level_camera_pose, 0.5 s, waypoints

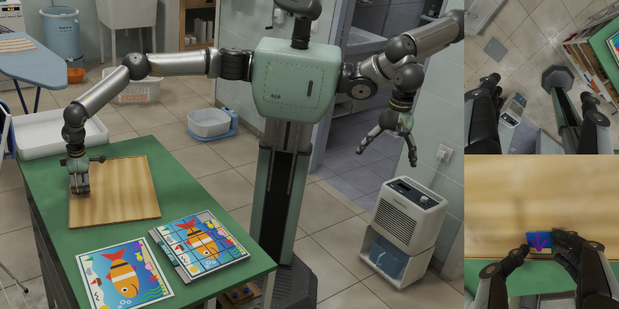R -485 964 1344, -2 99 12, 28 12 -95, 39, tips 0 -29 145, 23 28 147, 0 28 147, -23 28 147. L 491 621 1107, 0 100 0, -98 0 20, 126, tips 0 76 145, 23 -74 147, 0 -74 147, -23 -74 147. Base. Camera 1003, 4 51 86, 100 -7 0
R379741586498599512528512405039t500500500i500500500m500500500r500500500 L623655527500600500402500520126t500500500i500500500m500500500r500500500 B500500500

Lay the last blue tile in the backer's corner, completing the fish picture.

R379744586497599512528512405028t500506500i500494500m500494500r500494500
